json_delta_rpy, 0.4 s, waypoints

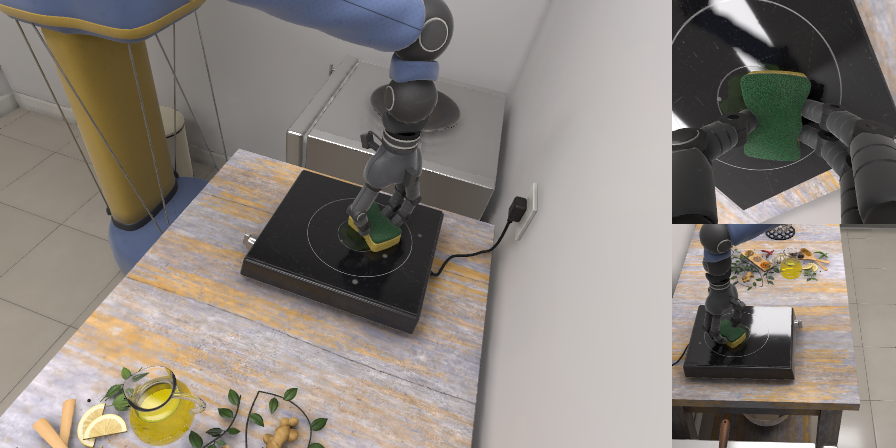R 885 -446 96, 0 -1 -100, 61 79 0, 42, tips 0 -38 177, 15 26 179, -15 26 179. Camera 939 -1047 679, -16 68 -71, 94 32 10

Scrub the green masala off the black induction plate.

{"arm": {"position": {"x": -39.8, "y": -49.0, "z": -2.3}, "rotation": {"roll": 0.2, "pitch": -0.1, "yaw": 0.1}, "grip": 0.17, "thumb": {"thumb_x": 0.0, "thumb_y": 5.5, "thumb_z": -0.9}, "index": {"index_x": 0.0, "index_y": -4.7, "index_z": -1.0}, "middle": {"middle_x": 0.0, "middle_y": -4.3, "middle_z": -0.9}}}
